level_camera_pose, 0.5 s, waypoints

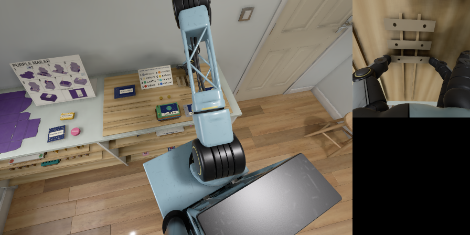R 97 904 853, 0 100 1, -19 -1 98, 99, tips 0 -65 176, 30 121 160, 0 57 178, -30 124 157. Camera 939, 0 87 49, 100 0 0
R524726463500600501481499598099t500500500i500500500m500500500r500500500

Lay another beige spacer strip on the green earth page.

R520721456500600501481499598083t500503500i500496503m500493500r500491508
